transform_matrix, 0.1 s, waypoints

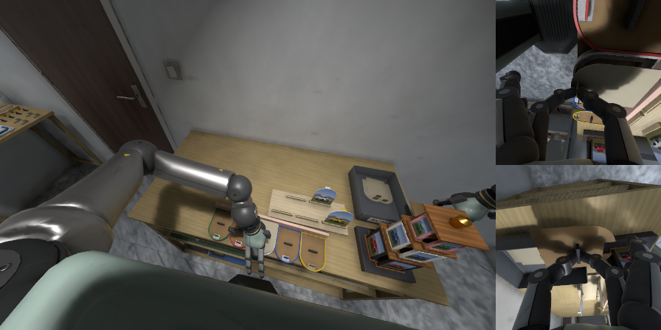R 516 -626 133, 2 25 -97, -100 9 1, 0, tips 0 -10 144, 23 78 145, 0 8 146, -23 84 143. L 300 -7 69, -11 -30 -95, 99 -11 -8, 0, tips 0 6 143, 23 -90 139, 0 -9 144, -23 -90 139. Base. Head 11 50. Camera 131 12 745, 63 13 -77, 19 -98 0
right matrix: -0.089 -0.996 0.016 0.516 -0.965 0.090 0.246 -0.626 -0.247 0.007 -0.969 0.133; gripper: 0.000; thumb: 0.000 -0.010 0.144; index: 0.023 0.078 0.145; middle: 0.000 0.008 0.146; ring: -0.023 0.084 0.143
left matrix: 0.085 0.990 -0.110 0.300 0.948 -0.114 -0.296 -0.007 -0.306 -0.079 -0.949 0.069; gripper: 0.000; thumb: 0.000 0.006 0.143; index: 0.023 -0.090 0.139; middle: 0.000 -0.009 0.144; ring: -0.023 -0.090 0.139
base: 0.000 0.000 0.000
head: 0.196 0.872

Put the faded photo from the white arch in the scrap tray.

right matrix: -0.089 -0.996 0.013 0.516 -0.964 0.090 0.250 -0.626 -0.251 0.010 -0.968 0.133; thumb: 0.000 0.004 0.137; index: 0.023 0.077 0.145; middle: 0.000 -0.015 0.133; ring: -0.023 0.088 0.141
left matrix: 0.086 0.990 -0.111 0.300 0.948 -0.115 -0.296 -0.007 -0.306 -0.079 -0.949 0.068; thumb: 0.000 -0.011 0.133; index: 0.023 -0.083 0.143; middle: 0.000 0.014 0.131; ring: -0.023 -0.085 0.142
head: 0.190 0.871
